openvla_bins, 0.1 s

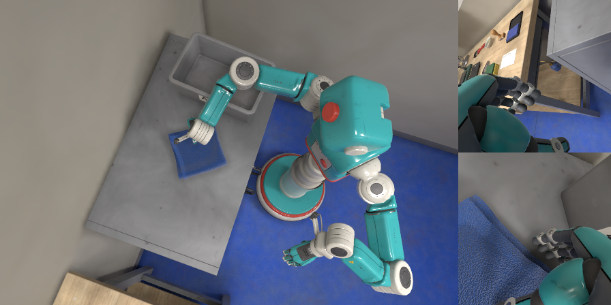R -122 -64 1048, -8 44 90, -26 -88 40, 61, tips 10 -4 82, 14 67 83, 3 67 83, -9 67 81, -19 67 69. L 176 259 844, 1 25 97, 90 -42 10, 43, tips 10 -4 82, 14 -58 83, 2 -58 83, -8 -58 80, -18 -59 72. Camera 1033, 0 -25 -97

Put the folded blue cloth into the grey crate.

128 130 133 127 127 128 246 128 128 128 128 128 128 128 128 128 128 128 128 128 128 128 128 128 128 128 128 128 175 128 128 128 128 128 128 128 128 128 128 128 128 128 128 128
